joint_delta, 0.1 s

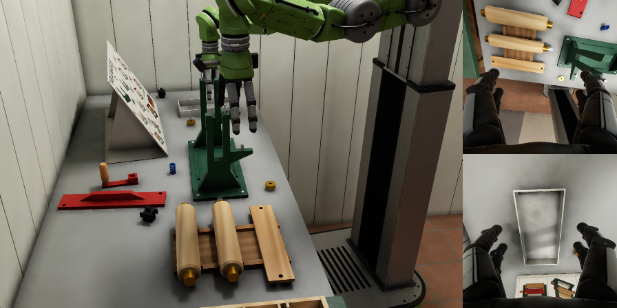R joints 33 -11 48 52 146 106 26, 418 -415 83, 0 0 -100, 5 100 0, 122, tips 18 -69 146, 18 69 147, -18 69 147, -18 -68 147. L joints 12 -14 86 39 123 144 -158, 501 283 300, 0 0 -100, 0 -100 0, 126, tips 18 74 147, 18 -74 147, -18 -74 147, -18 74 147. Torso joints 834. Base. Camera 747 1269 763, -20 -85 -49, -97 24 -1

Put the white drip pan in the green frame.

R493532473479510478517500t500501500i500500500m500500500r500500500 L500502499499500500500500
